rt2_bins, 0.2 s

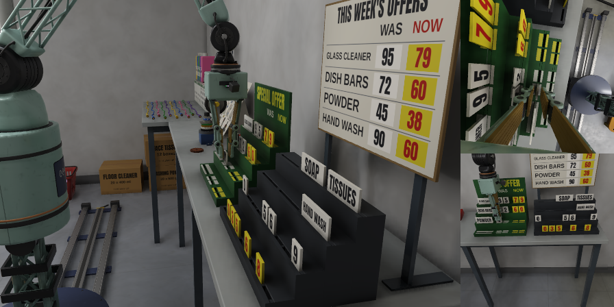R 666 -176 946, 0 0 -100, -100 1 0, 20. Camera 430 -1290 1245, 21 94 -26, 98 -22 0

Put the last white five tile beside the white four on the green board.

0 128 128 135 128 128 128 226
